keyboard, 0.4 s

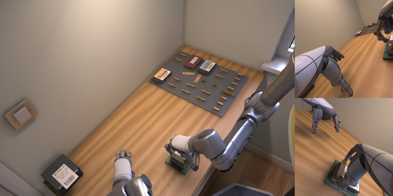R 52 880 438, 0 100 0, -79 0 61, 38, tips 13 14 127, 16 87 127, 7 48 70, -10 45 62. L -144 889 400, 6 94 33, 24 31 -92, 104, tips 9 10 133, 25 -112 135, 6 -113 135, -11 -113 131. Base. Camera 956, -6 75 66, 100 9 0

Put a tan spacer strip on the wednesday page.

R> a1 f2 x16
